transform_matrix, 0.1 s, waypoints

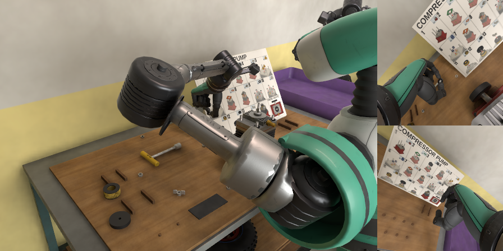R 416 -343 285, 0 1 -100, 100 -9 0, 12, tips 17 28 107, 18 66 108, 6 43 74, -10 41 66, -21 38 59. L 515 6 162, 3 -1 -100, -97 25 -4, 5, tips 18 -33 106, 18 -60 108, 6 -45 62, -10 -43 56, -22 -42 51. Base. Camera -122 620 578, 68 -57 -46, -64 -77 1
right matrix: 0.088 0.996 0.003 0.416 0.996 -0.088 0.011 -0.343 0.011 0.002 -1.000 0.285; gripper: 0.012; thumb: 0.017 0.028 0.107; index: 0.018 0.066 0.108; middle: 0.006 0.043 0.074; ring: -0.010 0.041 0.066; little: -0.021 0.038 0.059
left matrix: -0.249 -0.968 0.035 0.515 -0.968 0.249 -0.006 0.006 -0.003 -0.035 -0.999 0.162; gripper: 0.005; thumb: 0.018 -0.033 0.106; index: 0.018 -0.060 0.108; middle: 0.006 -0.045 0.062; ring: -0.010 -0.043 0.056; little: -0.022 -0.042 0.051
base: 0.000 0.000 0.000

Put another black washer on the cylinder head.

right matrix: 0.088 0.996 0.003 0.416 0.996 -0.088 0.010 -0.344 0.010 0.002 -1.000 0.284; thumb: 0.017 0.027 0.106; ring: -0.010 0.041 0.065; little: -0.021 0.039 0.059
left matrix: -0.243 -0.970 0.026 0.444 -0.970 0.244 0.000 -0.006 -0.006 -0.025 -1.000 0.200; gripper: 0.000; thumb: 0.018 -0.036 0.104; index: 0.019 -0.056 0.106; little: -0.021 -0.041 0.052
